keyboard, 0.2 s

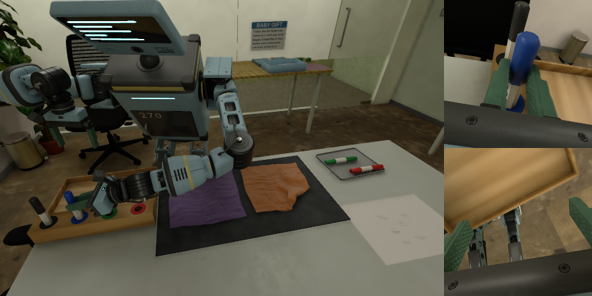R -490 391 634, -1 100 0, -100 -1 8, 110. L -439 486 454, -97 24 -10, -10 0 99, 19. Base. Camera 1351, -1 55 83, 100 2 0

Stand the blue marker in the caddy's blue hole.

L> f1 z23
